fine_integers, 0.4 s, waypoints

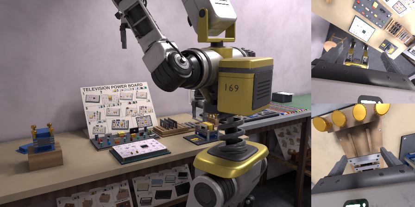R 448 -497 52, 0 0 -100, -95 31 0, 95. L 441 10 492, 0 0 -100, 0 -100 0, 110. Base. Camera -435 782 489, 68 -70 -22, -72 -70 -2
44794,-49675,5222,-18398,25446,-51,9518,44118,998,49172,-31413,2,15,11000,0,0,0

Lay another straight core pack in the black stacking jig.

37737,-45831,9242,-18431,25527,-153,8578,44082,982,49223,-31416,1,10,11000,-49,-2,1
